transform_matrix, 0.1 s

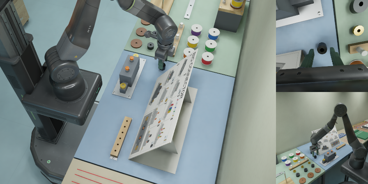R 437 242 41, 0 0 -100, 14 99 0, 44. Base. Camera 604 -683 1188, -17 53 -83, 95 30 0
matrix: -0.990 0.138 0.003 0.437 0.138 0.990 -0.004 0.242 -0.004 -0.004 -1.000 0.041; gripper: 0.044
base: 0.000 0.000 0.000

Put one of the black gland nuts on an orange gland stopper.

matrix: -0.990 0.138 0.003 0.437 0.138 0.990 -0.004 0.241 -0.004 -0.004 -1.000 0.023
